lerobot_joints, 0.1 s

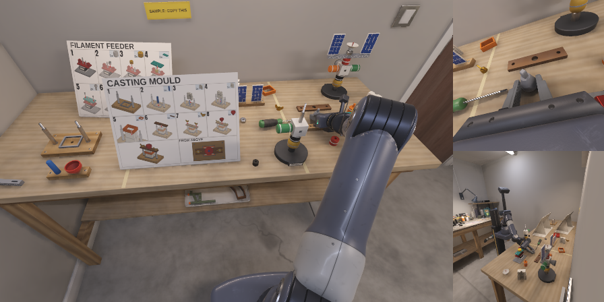R joints 33 62 60 85 33 75, 736 -303 920, 87 7 -49, 8 -100 0, 32. Torso joints 484. Base. Head -5 47. Camera 21 145 1510, 68 -6 -73, -9 -100 0
{"j1.pos": 33.5, "j2.pos": 62.2, "j3.pos": 60.0, "j4.pos": 84.9, "j5.pos": 32.5, "j6.pos": 75.2, "grip.pos": 29, "t1.pos": 484.4, "forward.pos": 0.0, "left.pos": 0.0, "turn_left.pos": 0.0, "pan.pos": -5.0, "tilt.pos": 47.0}

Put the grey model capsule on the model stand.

{"j1.pos": 34.2, "j2.pos": 57.5, "j3.pos": 63.0, "j4.pos": 81.3, "j5.pos": 33.6, "j6.pos": 80.4, "grip.pos": 0, "t1.pos": 484.5, "forward.pos": 0.0, "left.pos": 0.0, "turn_left.pos": 0.0, "pan.pos": -4.9, "tilt.pos": 47.0}
